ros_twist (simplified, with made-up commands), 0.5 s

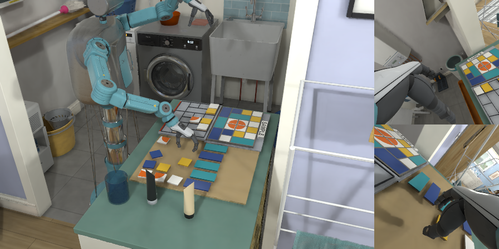R 481 -482 62, 4 -1 -100, 94 -34 4, 63, tips 15 8 124, 21 86 126, 4 86 126. L 538 62 497, 0 0 -100, -100 0 0, 96, tips 15 12 123, 21 -106 124, 4 -106 125. Base. Camera 550 -1942 1084, -4 85 -52, 100 4 -1

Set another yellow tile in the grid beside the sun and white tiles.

right_twist: {linear: {x: -0.013, y: -0.106, z: -0.030}, angular: {x: 0.02, y: 0.06, z: -0.03}}
right_gripper: {position: 0.063}
right_thumb: {thumb_x: 0.000, thumb_y: 0.000, thumb_z: 0.000}
right_index: {index_x: 0.000, index_y: 0.000, index_z: 0.000}
right_middle: {middle_x: 0.000, middle_y: 0.000, middle_z: 0.000}
left_twist: {linear: {x: 0.000, y: 0.000, z: 0.000}, angular: {x: 0.00, y: 0.00, z: 0.00}}
left_gripper: {position: 0.096}
left_thumb: {thumb_x: 0.000, thumb_y: 0.000, thumb_z: 0.000}
left_index: {index_x: 0.000, index_y: 0.000, index_z: 0.000}
left_middle: {middle_x: 0.000, middle_y: 0.000, middle_z: 0.000}
cmd_vel: {linear: {x: 0.000, y: 0.000}, angular: {z: 0.000}}
